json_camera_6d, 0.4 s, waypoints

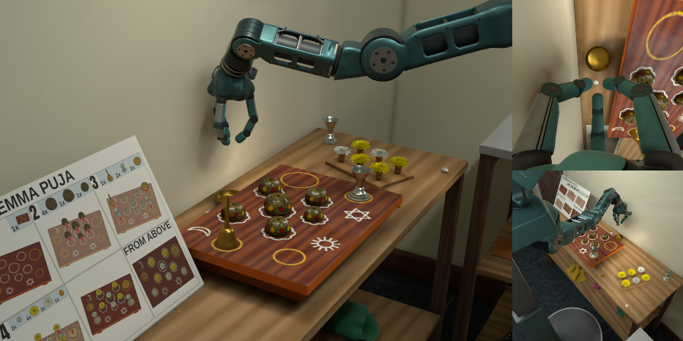R -56 -75 1685, -2 92 40, 53 35 -77, 19, tips 0 -18 152, 16 9 152, -15 9 152. Base. Camera 763, 3 -92 -40
{"arm": {"position": [-0.056, -0.075, 1.685], "rotation": [0.848, -0.192, 0.493, 0.529, 0.352, -0.773], "gripper": 0.019, "thumb": [0.000, -0.018, 0.152], "index": [0.016, 0.009, 0.152], "middle": [-0.015, 0.009, 0.152]}, "base": [0.000, 0.000, 0.000]}

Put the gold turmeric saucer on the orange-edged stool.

{"arm": {"position": [-0.058, 0.009, 1.722], "rotation": [0.849, -0.192, 0.493, 0.528, 0.351, -0.773], "gripper": 0.019, "thumb": [0.000, -0.018, 0.152], "index": [0.015, 0.009, 0.152], "middle": [-0.015, 0.009, 0.152]}, "base": [0.000, 0.000, 0.000]}
